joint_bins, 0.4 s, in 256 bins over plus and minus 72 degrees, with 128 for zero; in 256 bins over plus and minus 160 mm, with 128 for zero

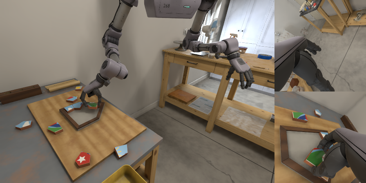R joints -28 23 104 -15 -87 112, 217 -496 68, 0 0 -100, -19 -98 0, 49, tips 14 15 124, 23 78 125, 5 79 125, -12 43 55, -28 40 51. L joints -30 4 130 -9 -64 2, 306 320 161, -2 19 -98, -100 -2 1, 96, tips 15 12 123, 26 -105 124, 5 -106 125, -16 -106 122, -40 -102 103. Torso joints 710. Base. Camera 909 -443 485, -86 24 -46, 25 97 3

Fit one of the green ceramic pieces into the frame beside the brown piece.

128 128 127 128 129 128 90 128 128 128 128 128 128 128 128 128 128 128 128 128 128 128 128 128 128 128 128 128 255 128 128 128 128 128 128 128 128 128 128 128 128 128 128 128 128 128 128 128
